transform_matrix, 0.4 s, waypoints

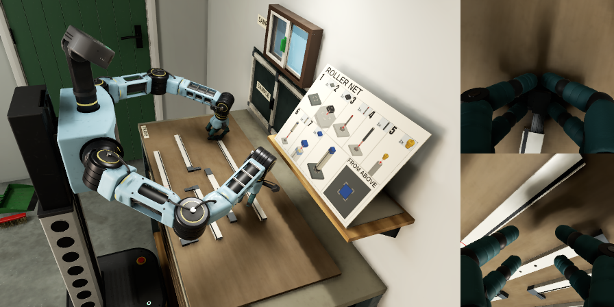R 530 -210 76, -5 29 -96, -63 -75 -20, 36, tips 18 -26 131, 19 26 131, -19 27 131, -19 -26 131. L 568 268 33, -6 33 -94, 98 18 0, 3, tips 19 11 128, 19 -8 127, -19 -18 130, -19 19 130. Base. Camera 122 -1026 937, 30 74 -60, 94 -34 6
right matrix: 0.777 -0.628 -0.050 0.530 -0.590 -0.753 0.292 -0.210 -0.221 -0.197 -0.955 0.076; gripper: 0.036; thumb: 0.018 -0.026 0.131; index: 0.019 0.026 0.131; middle: -0.019 0.027 0.131; ring: -0.019 -0.026 0.131
left matrix: -0.170 0.984 -0.058 0.568 0.926 0.179 0.333 0.268 0.338 0.003 -0.941 0.033; gripper: 0.003; thumb: 0.019 0.011 0.128; index: 0.019 -0.008 0.127; middle: -0.019 -0.018 0.130; ring: -0.019 0.019 0.130
base: 0.000 0.000 0.000

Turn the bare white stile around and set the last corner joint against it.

right matrix: 0.123 -0.965 0.232 0.570 -0.946 -0.044 0.320 -0.276 -0.298 -0.259 -0.919 0.070
left matrix: -0.168 0.984 -0.060 0.568 0.926 0.178 0.333 0.268 0.338 0.001 -0.941 0.032; thumb: 0.019 0.012 0.128; middle: -0.019 -0.008 0.127; ring: -0.019 0.007 0.127
